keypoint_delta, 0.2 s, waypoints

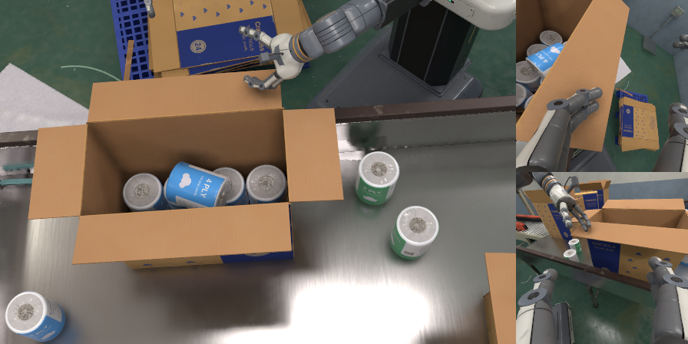R -262 1113 932, 42 40 -81, -89 3 -45, 126, tips 0 -75 146, 12 74 147, -12 74 147. L -95 1146 736, -70 71 9, -24 -35 91, 90, tips 0 98 131, 12 -8 146, -12 -11 149. Camera 1580, -7 91 40, 100 7 0

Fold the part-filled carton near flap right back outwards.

R500500500 L500500500501501495499498503t500501500i500500500m500504497
